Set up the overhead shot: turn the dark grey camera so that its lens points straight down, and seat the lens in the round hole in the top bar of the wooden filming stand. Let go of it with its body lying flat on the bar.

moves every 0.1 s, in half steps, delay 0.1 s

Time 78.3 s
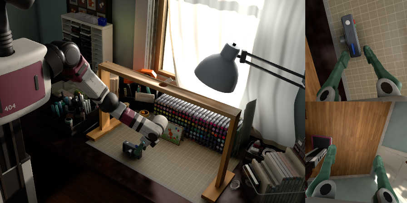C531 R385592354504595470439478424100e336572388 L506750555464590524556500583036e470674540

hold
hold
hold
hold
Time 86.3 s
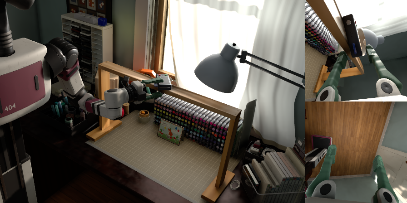C531 R385592354504595470439478424100e336572388 L524657550585500553501400500057e434679556

hold
L498500500
L487498494
L471496484
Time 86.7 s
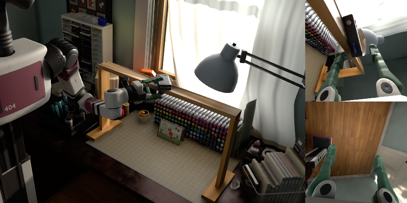C531 R385592354504595470439478424100e336572388 L523657550585500553501400500070e434679556

L451490469
L435482459
L442478462
L460480473
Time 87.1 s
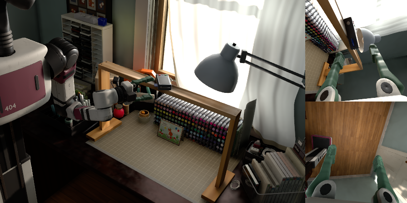C531 R385592355504595470439478424100e336572388 L514655544585501553501400500070e423684543

L480488489
hold
hold
hold
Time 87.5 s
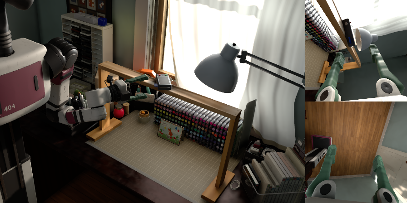C531 R385592354504595470439478424100e336572388 L508653541585500553501400500070e417686533

hold
hold
hold
L500500498
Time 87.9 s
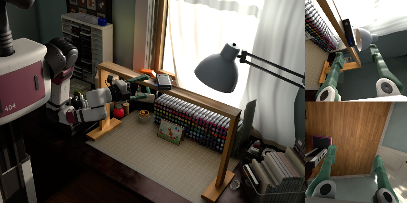C531 R385592354504595470439478424100e336572388 L508653541585500553500400500070e417685534

hold
hold
hold
hold
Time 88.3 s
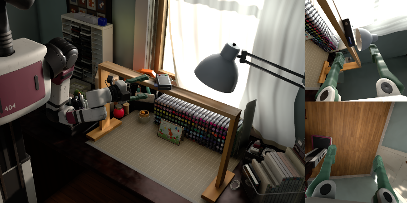C531 R385592354504595470439478424100e336572388 L509653541585500553501400500070e417686533

hold
hold
hold
hold
hold
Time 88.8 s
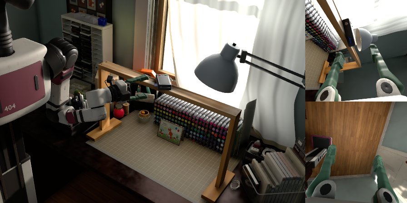C531 R385592354504595470439478424100e336572388 L508653541585500553500400500070e417686533

hold
hold
hold
hold
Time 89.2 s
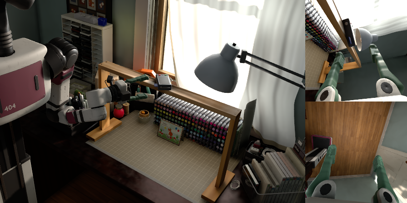C531 R385592354504595470439478424100e336572388 L509653541585500553501400500070e417686533

hold
hold
hold
hold
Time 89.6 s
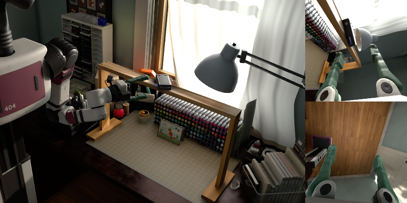C531 R385592354504595470439478424100e336572388 L508653541585500553500400500070e417686533

done
